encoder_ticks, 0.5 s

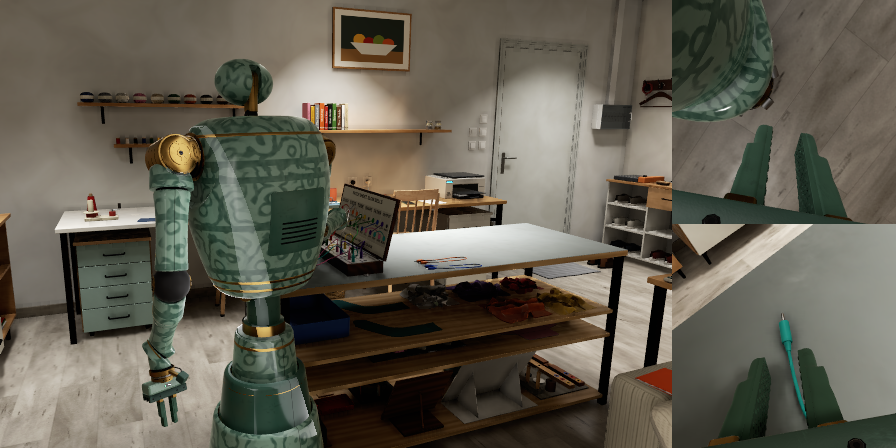R joints 22 13 60 71 80 -119 127, 425 -492 864, 61 45 -65, 59 -81 -1, 23. L joints -13 11 -16 60 27 -60 27, 106 259 554, -19 0 -98, -1 100 0, 20. Torso joints 418. Base. Camera -1199 868 1404, 70 -68 -20, -69 -72 1
2301,2194,2733,2860,2957,694,3498,23,1900,2167,1869,2726,2356,1362,2352,20,418,0,0,2048

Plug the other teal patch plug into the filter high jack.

2336,2179,2698,2776,2866,821,3413,23,1900,2167,1869,2726,2355,1362,2353,20,418,0,0,2048
